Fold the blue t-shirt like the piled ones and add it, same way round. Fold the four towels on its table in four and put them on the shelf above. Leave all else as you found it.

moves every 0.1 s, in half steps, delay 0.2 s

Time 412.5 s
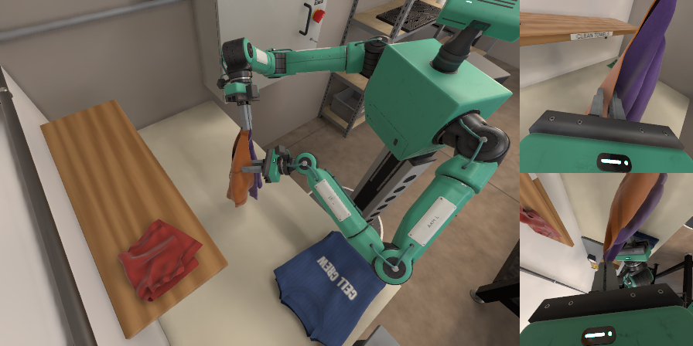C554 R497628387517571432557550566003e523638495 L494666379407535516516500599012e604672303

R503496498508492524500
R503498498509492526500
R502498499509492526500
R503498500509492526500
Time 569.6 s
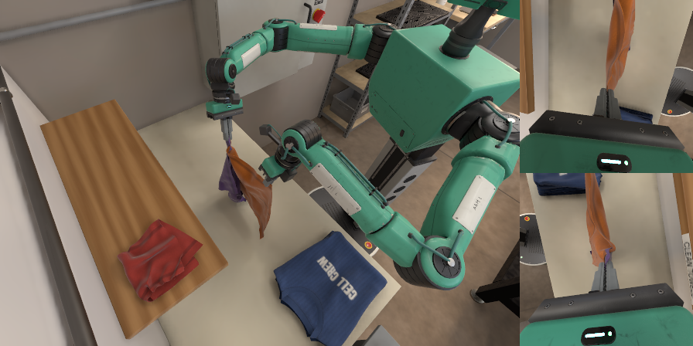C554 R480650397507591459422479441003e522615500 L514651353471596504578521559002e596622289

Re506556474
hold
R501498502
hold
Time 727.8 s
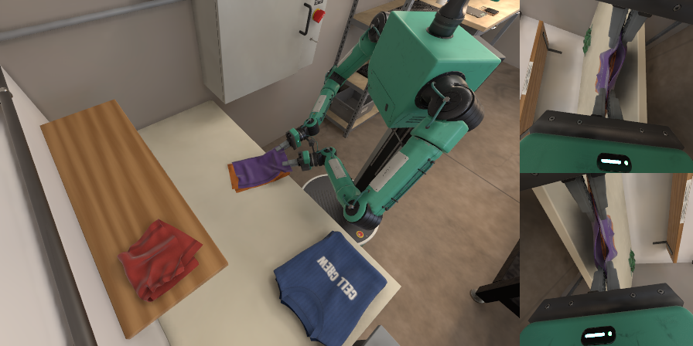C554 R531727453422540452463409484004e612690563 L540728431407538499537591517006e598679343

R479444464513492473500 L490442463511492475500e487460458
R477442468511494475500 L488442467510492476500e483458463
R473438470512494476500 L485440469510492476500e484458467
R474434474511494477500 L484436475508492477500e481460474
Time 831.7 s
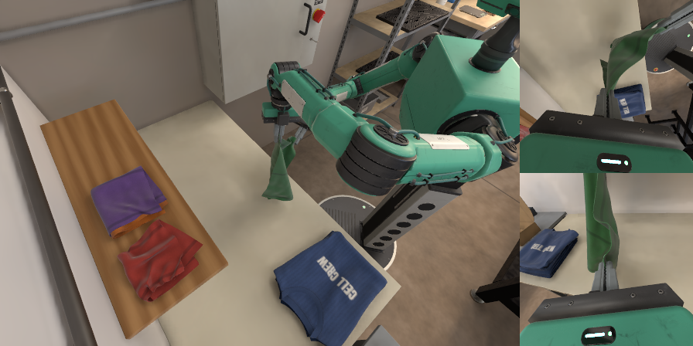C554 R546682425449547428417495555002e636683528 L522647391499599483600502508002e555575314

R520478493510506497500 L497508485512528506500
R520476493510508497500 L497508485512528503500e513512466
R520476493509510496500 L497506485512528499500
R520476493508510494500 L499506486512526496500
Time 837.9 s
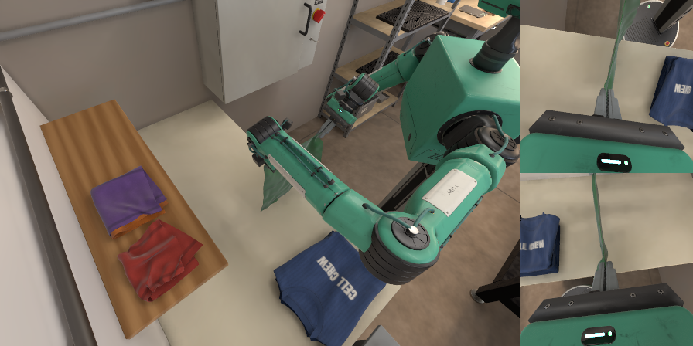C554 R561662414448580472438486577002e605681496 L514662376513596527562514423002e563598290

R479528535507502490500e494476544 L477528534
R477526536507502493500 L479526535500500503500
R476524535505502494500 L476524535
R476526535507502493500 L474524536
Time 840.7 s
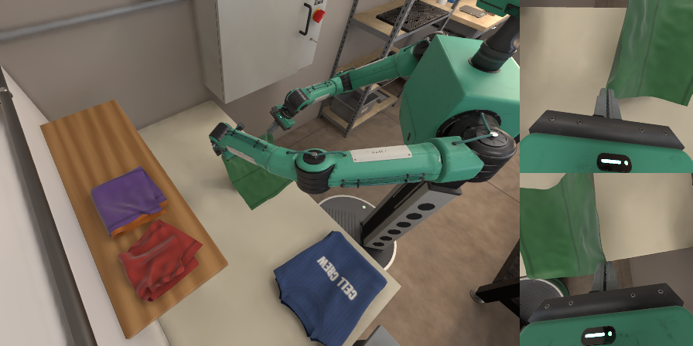C554 R520707465451587500441466573002e616674525 L472707427498592539559533427002e546629353

hold
R502496499501500502500
hold
hold
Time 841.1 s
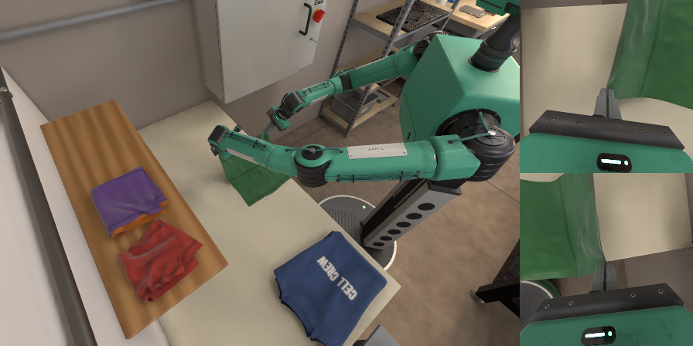C554 R517710468450586503441463572002e617674525 L470711430495590542558537428002e546632356

hold
L503498500
hold
hold
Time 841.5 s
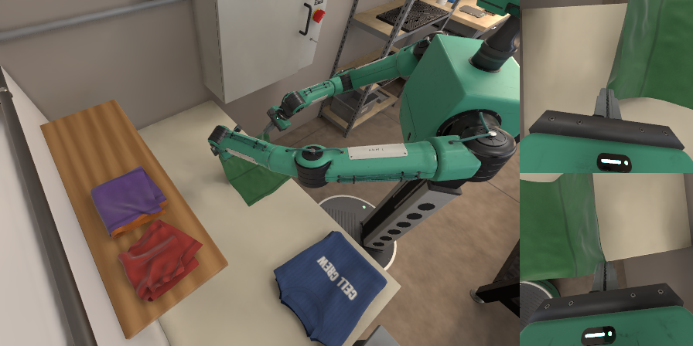C554 R517710468449586503441463572002e617674525 L470710430495590542558537428002e546632356

hold
R515494484500502500500 L514492482
R528492467502502499500 L527488466
R534492458503502498500 L532488455502500499500
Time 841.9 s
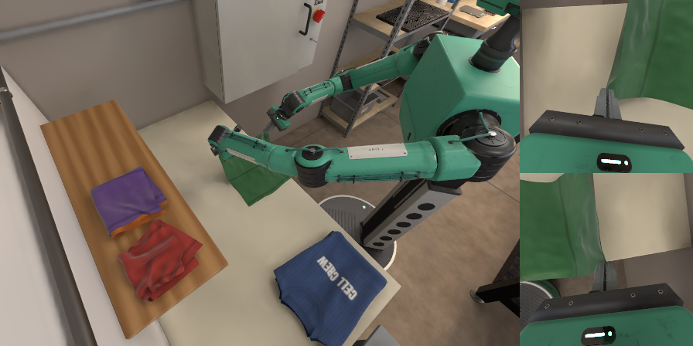C554 R518709467449586503442463572002e617675525 L471710429495591542558537428002e546631354

R533496457503502498500 L534494455503500498500
R532500459506500501500 L534498458504500499500e504494438
R530502463507500503500 L535502463505500504500
R530506466508500504500 L533506464507500507500
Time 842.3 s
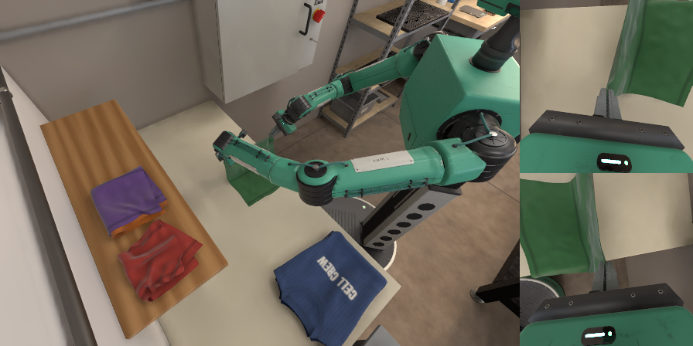C554 R525709458450586506442461572002e616677521 L477709420495590544559538429002e546629337

R530510466507500507500 L531510465509500506500
R529512465509500509500 L530512466509500506500
R528516467509500509500 L530514466509502506500
R527518468509500506500 L528518467510502507500
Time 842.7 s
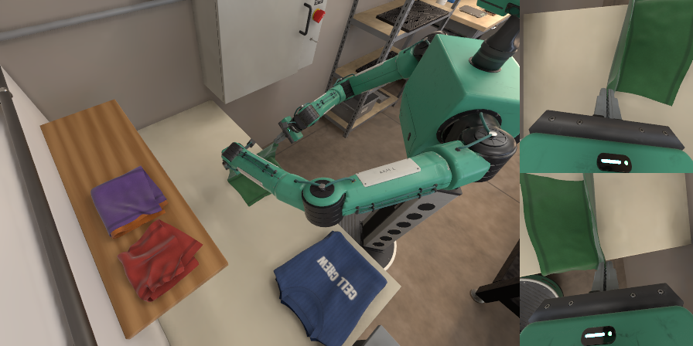C554 R530711452447584510443456570002e617680518 L483711413491587548557544431002e548629326

R527520468510500507500 L528520467510500507500e519514454
R526524471509500509500 L527524468509500509500
R526526471509500509500 L523524471509500509500
R525528472510500507500 L526528474510500507500
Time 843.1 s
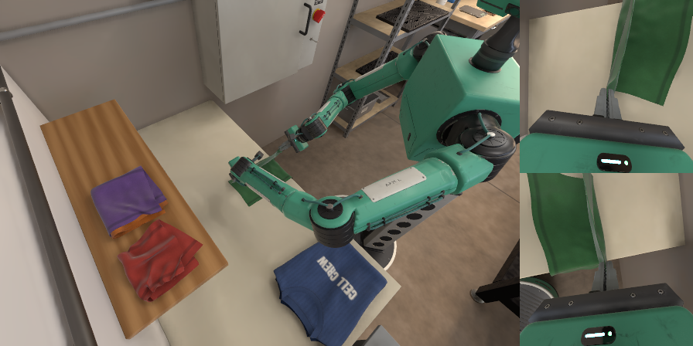C554 R535715445442580516446448566002e618683513 L489716406487583554554552434002e553631314

R524530475510500507500 L524530475510500507500
R521534478509500509500 L523532474510500507500
R521534478509500509500e504510478 L522534476509500509500
R519536479510500507500e502508479 L520536480509500509500
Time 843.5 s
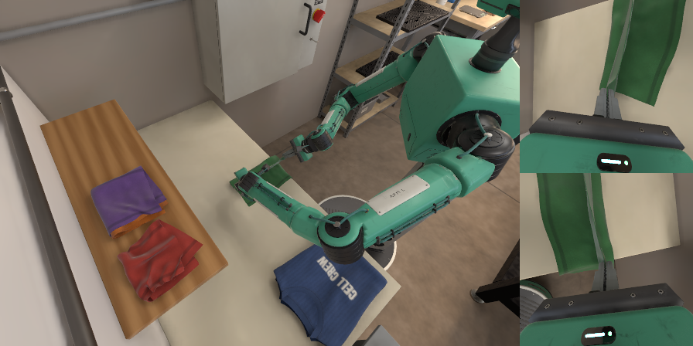C554 R540722439438575522449440562002e621687508 L493722400483578560551559438002e558636306

R518538480510500507500 L518536480510500507500
R519538482507500507500 L516538481510500507500
R517534486507500507500 L515536484509498509500
R510522490 L511520492
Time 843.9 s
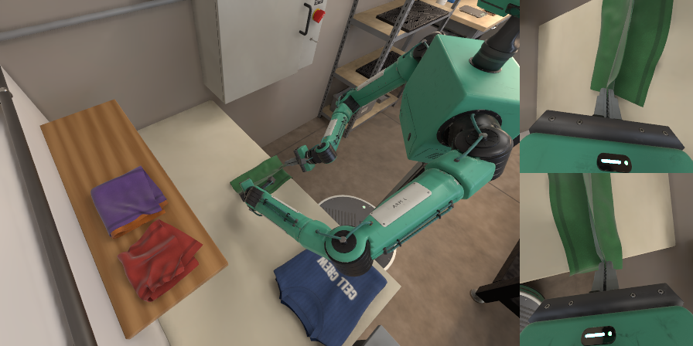C554 R544731434433569528454433557002e623691502 L498731395478572566547567442002e566646300

L506506498
hold
R501498504
hold
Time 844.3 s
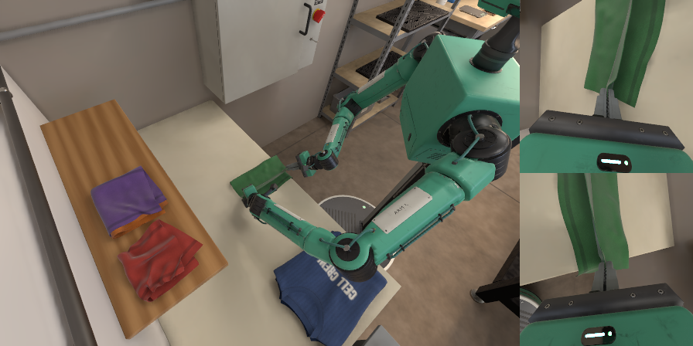C554 R545734433432568529455431556002e624692500 L499735394476570567546569444002e568649299

hold
hold
R502498503 L502494503
hold
hold
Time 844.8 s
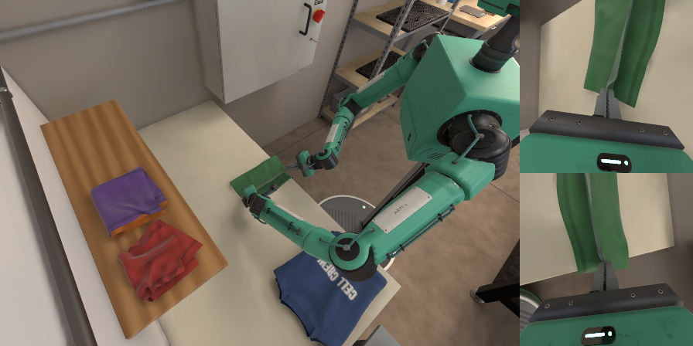C554 R545734433432568529454431556002e624692500 L499734394476570567546569444002e568649299

hold
hold
R506504498502500503500 L506504498503502500500
R508508494 L506510495504502502500
R510510493505500504500 L508512494505500504500
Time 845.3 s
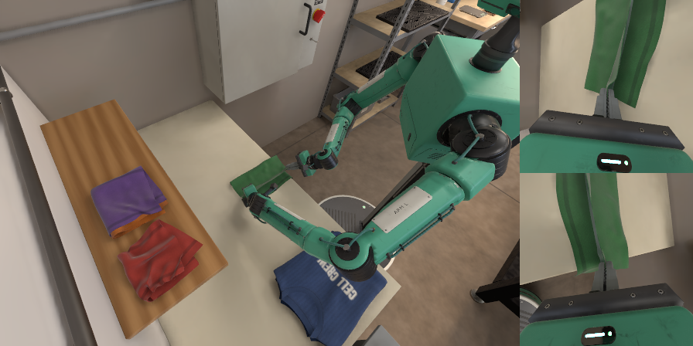C554 R545734433432567529455430556002e624692500 L499735394476570567546569444002e569650299

R510512493 L507512493504500505500
R510512493504500505500 L508512494504500505500
R508510494504500505500 L508510494505500504500
R508510494 L508512494505500504500
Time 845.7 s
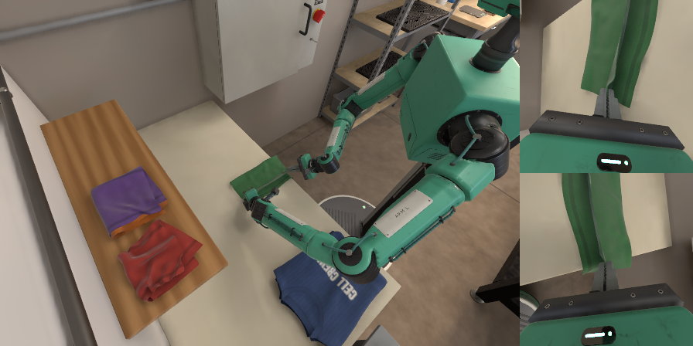C554 R547737431430565531457427554002e625693498 L500738392475567570543572446002e572654298

R510510493504500502500 L508510494
R506506495 L506504498
L504500499501500502500
Le495498504
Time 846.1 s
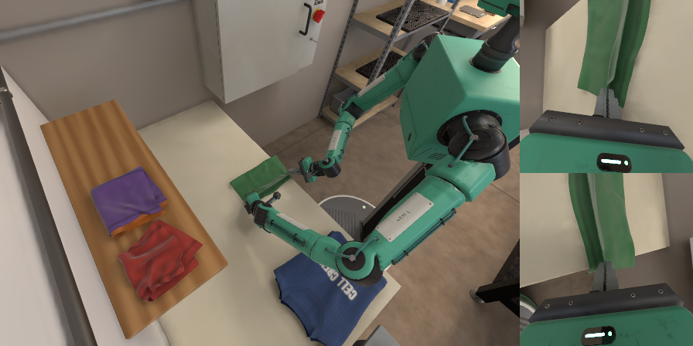C554 R548739430429563533458425552002e625694496 L501740391474565571542574448002e575657297

hold
hold
hold
hold
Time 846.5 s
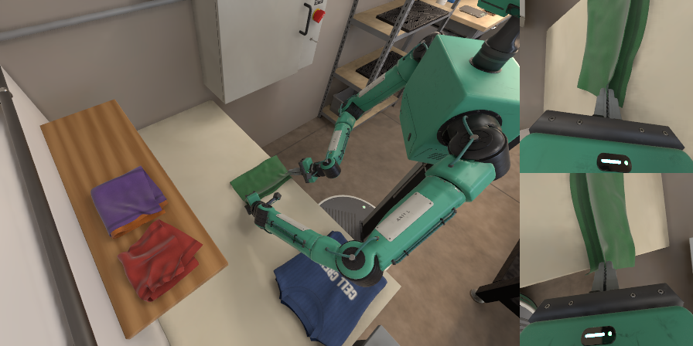C554 R548740430429563533458425552002e625694496 L501740391473565572542575448002e575657297

R501498502500500500510 L502496503500500500510
R502496503500500500512 L501494504499500498512
hold
R501496502 L501494502
R503496500
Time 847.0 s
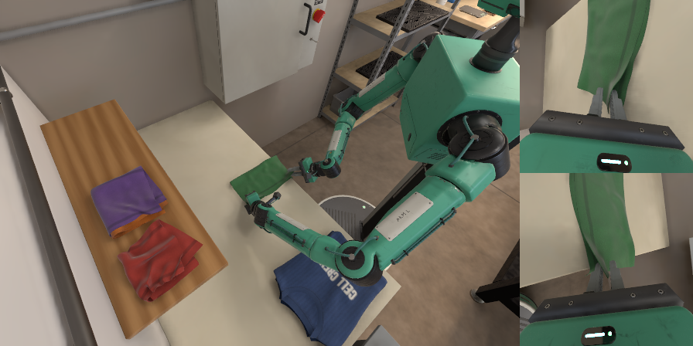C554 R548739430429563533458425552014e625694496 L501740391474565571543574448014e574656297

R503496500
hold
hold
R509498496 L509496491
R520496490497500500503 L514494482500500500503
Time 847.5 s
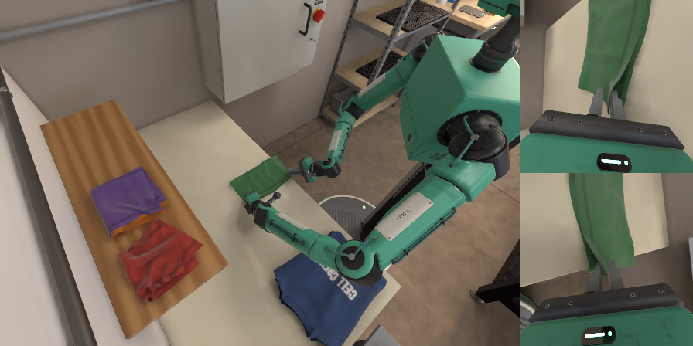C554 R548739430429563533458425552014e625694496 L501740391474565571543574448014e574656297

R525494487 L516492478
R523494488e501502494 L516492478500498503500
R525494490e499502496 L518492480
R526492491 L518490480
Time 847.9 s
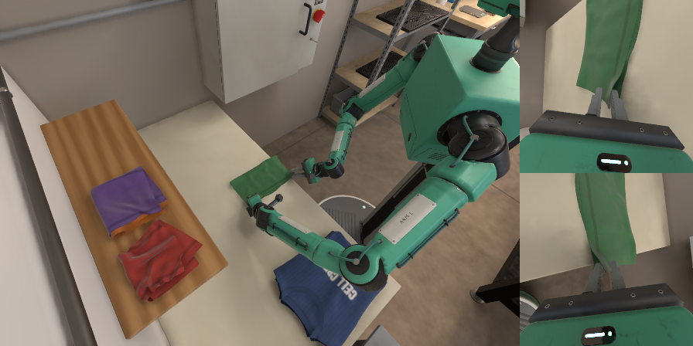C554 R552738427429563532458426552017e627695495 L504738387473565571542574448017e577655293

R526490491 L517486483
R524488492500500500504 L514484482500500500504
R525488494 L515484484
R525486494500500500505 L514482485
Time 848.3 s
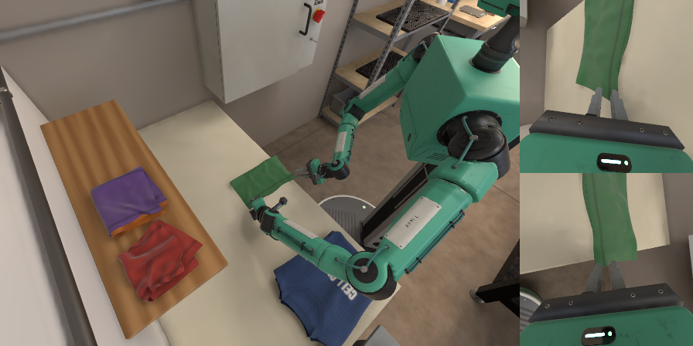C554 R557737425429563532458426552017e628695495 L507736382473565571542574448020e579652288

R524486495 L514480485
R522486496 L512478486
hold
R506496501 L504494499
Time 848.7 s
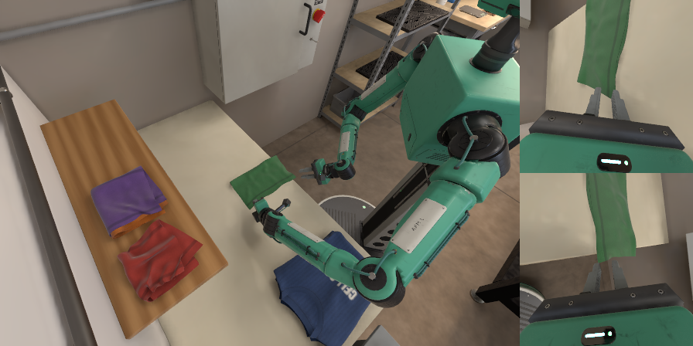C554 R562734424430563532457426552022e630696495 L510733379472565571542574448021e582649284

hold
hold
hold
hold
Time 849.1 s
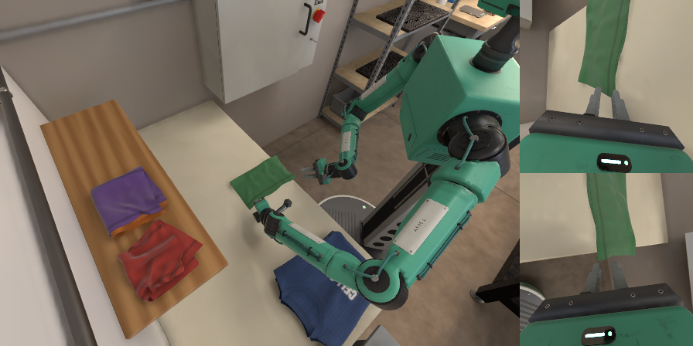C554 R562734424430563532457426552022e630696495 L510732378473565571542574448021e582649283

R501498519494488495503 L518488514496494491503
R501496536486478488504 L533478525491486484505
R500496544484474485500 L537472530490484483500e443418514
R500496542485472486500 L537476527490484483500e455432516
R500496537485472486500 L538478525492484481500e471460514
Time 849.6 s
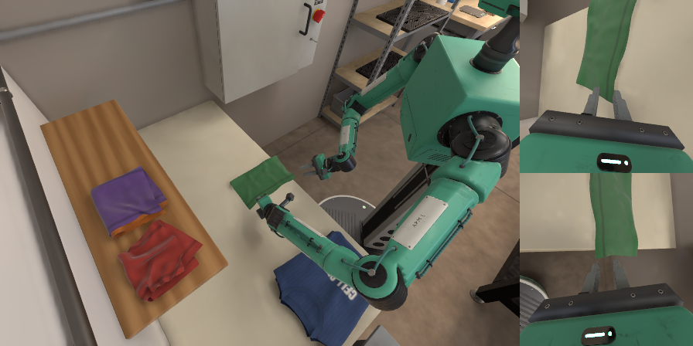C554 R562733430431570518446434551026e632693507 L515729382473570566553568449026e574637284

R499496536484472485505 L540482525490484480505e487488509
R496496535484472485500 L540484528490484480500e494504509
R496498535484472485500 L539486531489482481500e494510512
R496498535486472483500 L539488531490482483500
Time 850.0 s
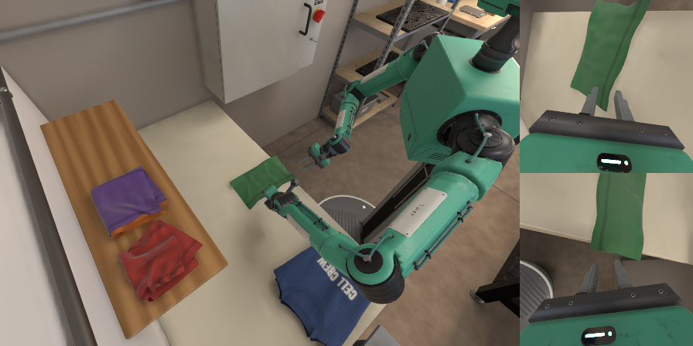C554 R561733437438579496429446545031e632684525 L523725388477578558567556452031e571633286

R493498535484472485504 L539490531492482481504
R491498531489468491500 L541496532496478488500
R489500530496466498500 L541500532500474497500
R491500529498466501500 L541500532502470503500
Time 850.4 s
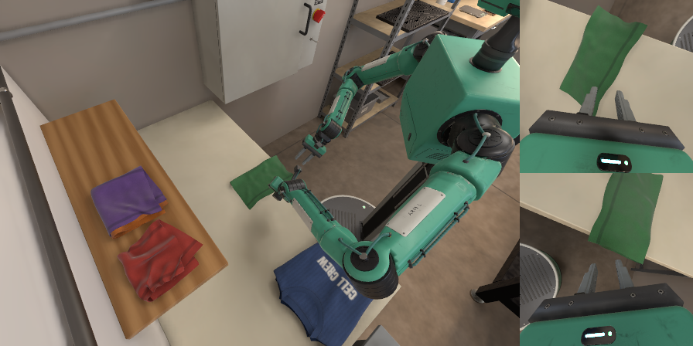C554 R560733444450583476415458533035e631673538 L530724394479584550580545459035e570636288

R491500529498466504504 L539498534504470505504
R489502530498464504500 L539500534504468505500
R489504530498464504500 L537500535504468505500
R488504528500464503500 L539500536505468506500
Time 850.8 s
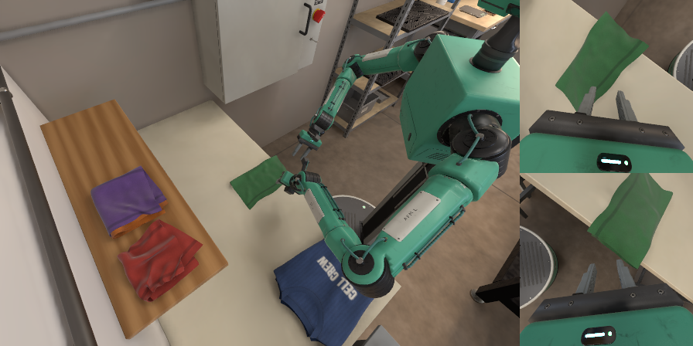C554 R557733450456582463410457511039e629662546 L539724401466582545586547479039e575648290

R488504528500464503504 L537500535505468506504
R488504524498464504500 L537502535504468505500
R489504523498466504500 L535502534504470505500
R488504521498468504500 L535502534503470508500
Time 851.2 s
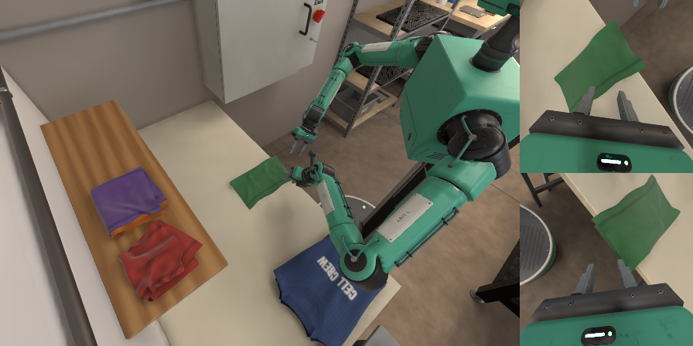C554 R554734456466580451412454487043e623650551 L546724409453580538586551501043e579662298

R488504521499470506500 L533504533501470509504e514556557
R486504518498476511500 L535508534496472515500e514556567
R486506515497484517504 L535512534492476523500
R485508513497486520500 L535516539492476526500
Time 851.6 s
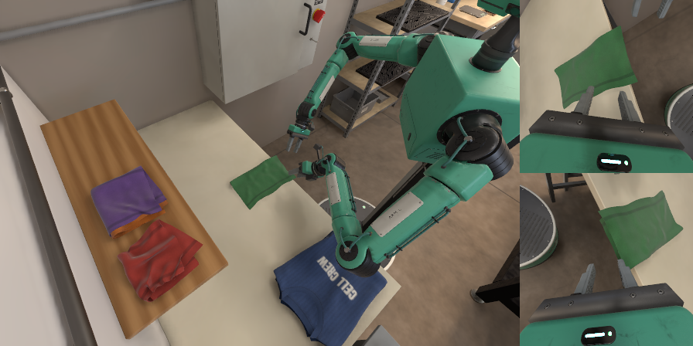C554 R551735461473578443419450470043e616641551 L553726416440576526580557519047e582674310

R484508512497486520500 L534520540492476526505
R481510508497486520500 L533524538489476525500
R481510504497486520500 L527528535489478525500
R483512500497486520500 L519532530490476524500
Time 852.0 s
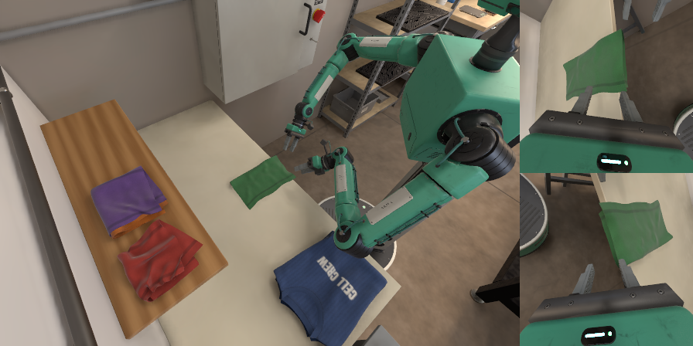C554 R547738464468572438430438464047e619645551 L560730425424564509564572527052e589687328

R485512496496488518503 L514532522490478524504
R485514493492490520500 L506534515489480525500e523520572
R485514489492492523500 L500538510484484526500
R483518483492496526500 L492544506483486527500
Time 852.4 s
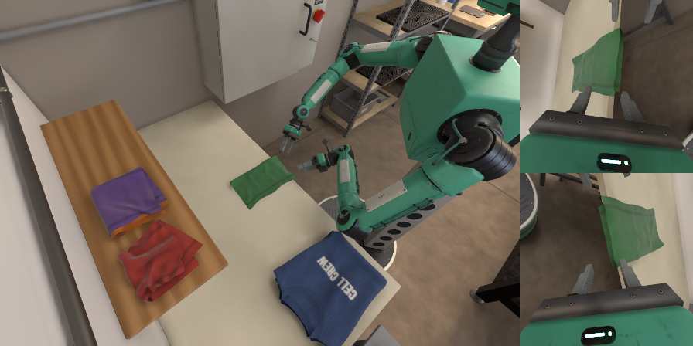C554 R543740463465565432443428460050e626657548 L562737431413549491544585530056e595694345

R479518481489498525500 L491546501482488526500
R488514487493500517500 L494530499487494517500
L499510498
hold
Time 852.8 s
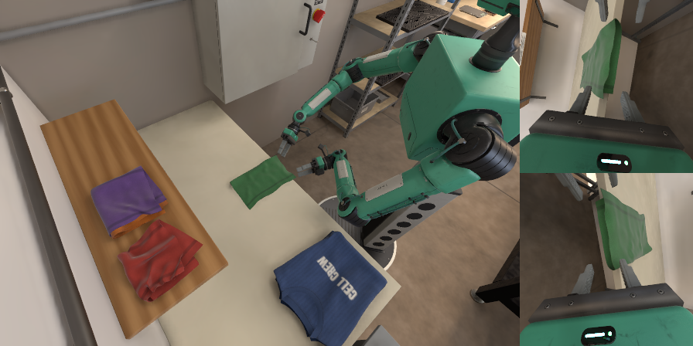C554 R539745460457554427456417465050e633670541 L561746432407531479526594521056e600696357

R502498496500500500500
hold
hold
L500500497
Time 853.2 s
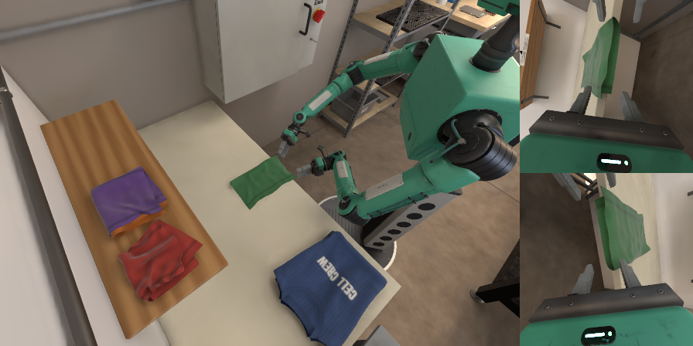C554 R539745460457553427457417465050e634671541 L560746432407531479527594521056e600696357

R502498496 L499502496
hold
R502498496
hold
hold
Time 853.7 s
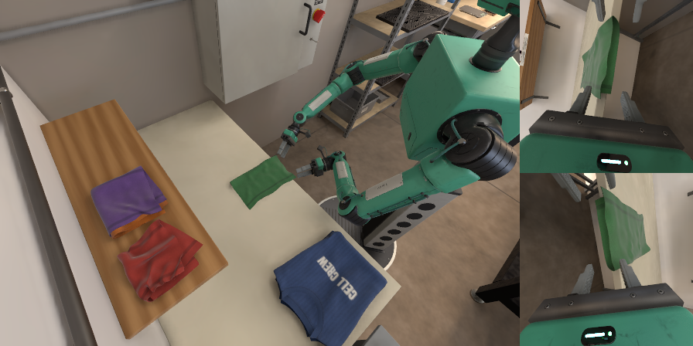C554 R539745460457553427457417465050e634671541 L560747431407531479527594521056e600696357

R493500490500500500505 L492500496
R484500482500500500510 L483502493
R481500477 L476502490500498500500
R482502478500500500504 L476502490
R483500480 L477502492
